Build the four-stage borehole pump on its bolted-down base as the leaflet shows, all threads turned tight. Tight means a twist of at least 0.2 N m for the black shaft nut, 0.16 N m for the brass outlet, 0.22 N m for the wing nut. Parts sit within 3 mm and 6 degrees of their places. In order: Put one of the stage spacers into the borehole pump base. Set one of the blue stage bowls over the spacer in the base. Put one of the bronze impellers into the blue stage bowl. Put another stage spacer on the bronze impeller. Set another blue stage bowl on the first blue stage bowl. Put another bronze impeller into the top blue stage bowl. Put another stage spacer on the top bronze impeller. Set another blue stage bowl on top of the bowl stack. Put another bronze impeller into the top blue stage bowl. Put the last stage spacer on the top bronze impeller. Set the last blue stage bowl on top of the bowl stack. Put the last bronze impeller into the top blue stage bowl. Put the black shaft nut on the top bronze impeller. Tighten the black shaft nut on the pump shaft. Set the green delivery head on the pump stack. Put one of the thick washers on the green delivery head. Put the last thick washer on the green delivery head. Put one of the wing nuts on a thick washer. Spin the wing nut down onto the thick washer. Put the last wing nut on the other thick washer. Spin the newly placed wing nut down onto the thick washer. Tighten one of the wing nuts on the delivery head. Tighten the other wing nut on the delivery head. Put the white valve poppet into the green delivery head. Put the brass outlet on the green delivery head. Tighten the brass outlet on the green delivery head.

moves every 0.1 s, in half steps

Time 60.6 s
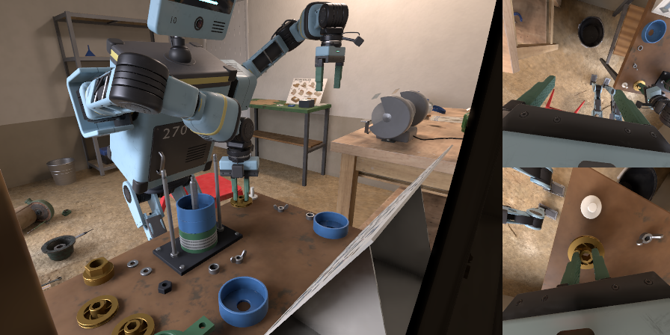C519 R488591446500600500599500489022e445504393 L562517496500600499432499427110e539469569

R495390492500502500500e467432492 Le500496498
R493380486500504500500e457430491
R487382479500504502500e449436487
R486380469500504500500
R479386455500504500500
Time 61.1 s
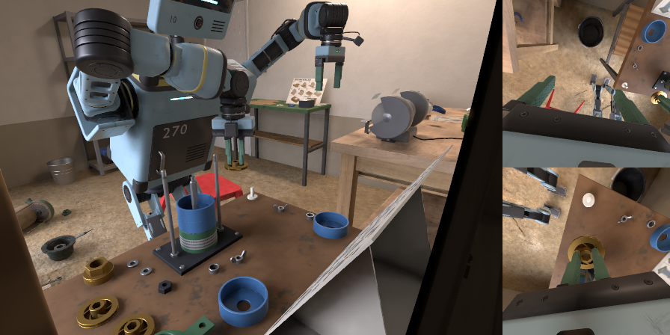C519 R485559441501600500599499486022e433487390 L562517496500600499432499427110e539469569

R470394442500506500500
R461410429
R454426413500504502500e408482472
R449448403500504502500e404496471
R447466397500506500500e404512471
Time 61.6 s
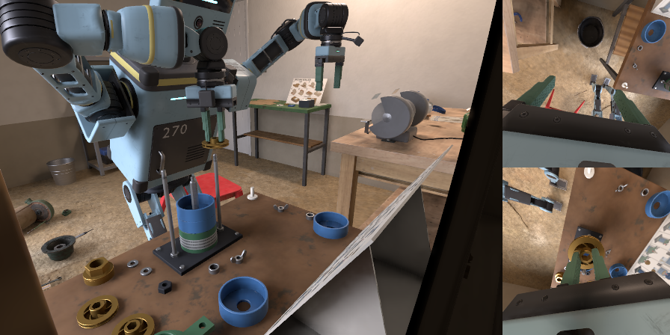C519 R474539419500600501598500482022e409481382 L562517496500600499432499427110e539469569

R449488401e414524474
R456506415498502500500e428528479
R467526434498502502500e449528483
R479546455
R488550473
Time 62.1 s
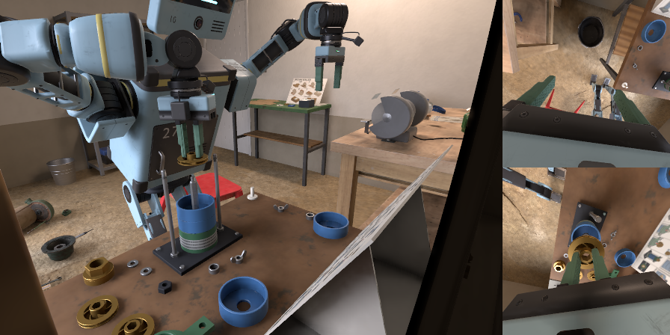C519 R464546401500600500598500480022e392489377 L562517496500600499432499427110e539469569

R493540488
R498522496
R500508500500502500500
hold
R500500500
hold
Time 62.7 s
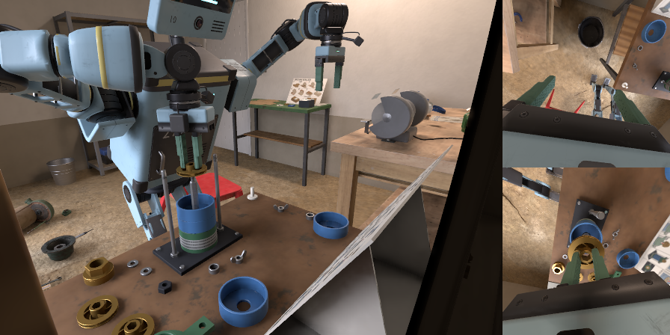C519 R464550400500600500598500479022e391492376 L562517496500600499432499427110e539469569

R500504500
R500514500500498498500
R500522500
R500522500
R500520500
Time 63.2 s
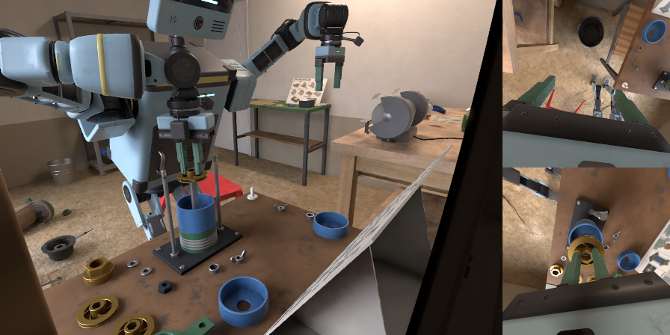C519 R464554400500600500598500480022e391494375 L562517496500600499432499427110e539469569

R500520500
R500528500e502506498
R500540500e506510498
R500554500e508518495
R500564500
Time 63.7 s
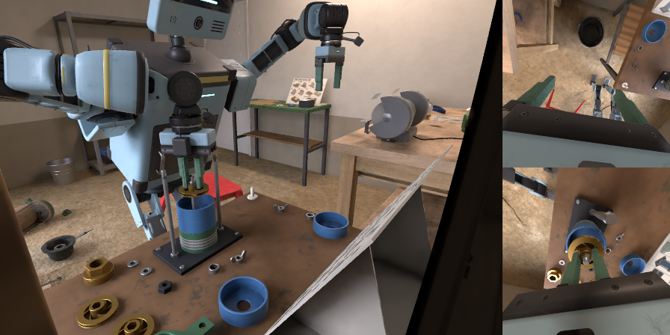C519 R464564400500600500598500480022e392497374 L562517496500600499432499427110e539469569

R500558500
R500542500
R500526500
R500516500
R500510500
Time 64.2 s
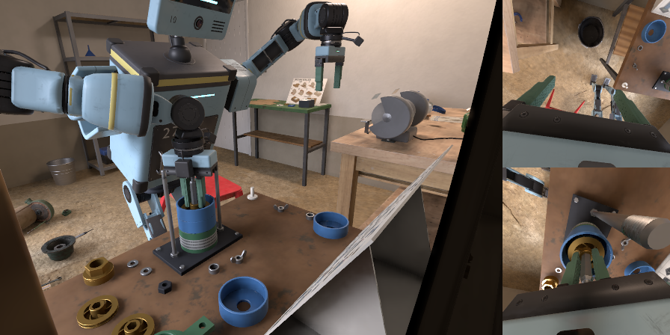C519 R464574400501600500598499480022e394502373 L562517496500600499432499427110e539469569

hold
R500502500
hold
hold
R500500500
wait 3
R500500500500500500512
hold
